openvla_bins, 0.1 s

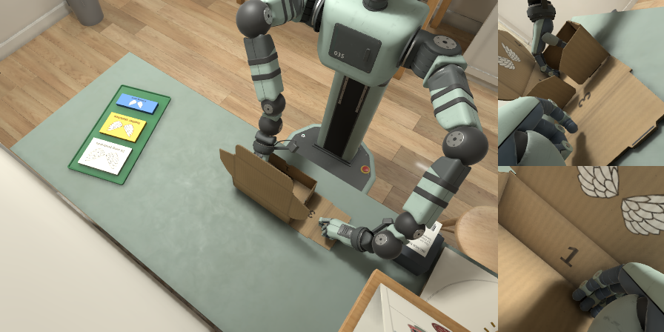R 37 58 1122, 15 64 75, -64 64 -42, 53, tips 15 1 103, 18 68 105, 3 66 105, -11 68 102. L 243 198 1052, -14 37 92, 83 55 -10, 31, tips 13 -9 91, 13 -69 91, 6 -36 63, -9 -34 56. Base. Camera 1878, -3 -48 -88

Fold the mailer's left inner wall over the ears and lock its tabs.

128 128 128 128 128 128 194 127 130 128 128 128 128 129 128 127 128 128 128 126 127 129 128 128 128 99 128 128 128 128 128 128 128 128 128 128 128 128 128 128 128
